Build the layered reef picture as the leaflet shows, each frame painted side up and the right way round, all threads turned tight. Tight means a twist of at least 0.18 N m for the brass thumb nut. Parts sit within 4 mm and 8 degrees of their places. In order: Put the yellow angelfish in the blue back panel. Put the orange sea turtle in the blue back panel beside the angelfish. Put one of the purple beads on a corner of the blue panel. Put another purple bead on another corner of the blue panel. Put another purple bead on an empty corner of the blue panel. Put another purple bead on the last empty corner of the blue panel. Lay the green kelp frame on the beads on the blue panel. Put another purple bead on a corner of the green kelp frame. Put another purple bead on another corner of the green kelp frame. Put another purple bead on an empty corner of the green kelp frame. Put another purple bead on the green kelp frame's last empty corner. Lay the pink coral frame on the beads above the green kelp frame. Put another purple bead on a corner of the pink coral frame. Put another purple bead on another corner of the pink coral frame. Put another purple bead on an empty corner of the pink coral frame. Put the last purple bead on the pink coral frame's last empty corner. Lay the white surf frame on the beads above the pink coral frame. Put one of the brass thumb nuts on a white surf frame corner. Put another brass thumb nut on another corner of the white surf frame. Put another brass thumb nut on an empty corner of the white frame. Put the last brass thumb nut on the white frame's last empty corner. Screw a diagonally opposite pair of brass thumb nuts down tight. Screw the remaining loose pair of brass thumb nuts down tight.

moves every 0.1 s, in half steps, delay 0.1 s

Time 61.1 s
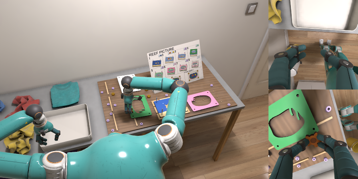C544 R484770482501600499465499406020t500481646i512517647m488519647e552705457 L375746410500600500597500526039t500528645i512473647m488473647e331681350

R574500519501604498500
R572500520501606498500
R571502518501606498500
R569500518501602498500
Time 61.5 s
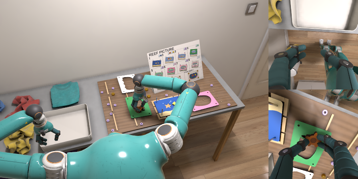C544 R500769486501600500409501459020t500481646i512517647m488519647e564703451 L375746410500600500597500526039t500528645i512473647m488473647e331681350

R569500518501602498500i500497499e543486474
R569500518500606500500e540484472
R569500518502604499500e542488470
R574500521502606499500e538488471
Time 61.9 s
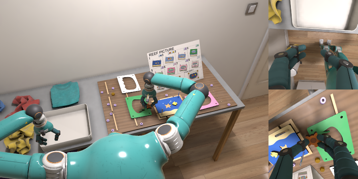C544 R515769490500600501406500534020t500482646i512517647m488519647e573700445 L375746410500600500597500526039t500528645i512473647m488473647e331681350

R576502521500606500500
R578500520500604500500
R585504522502602499500
R585510524502600501500
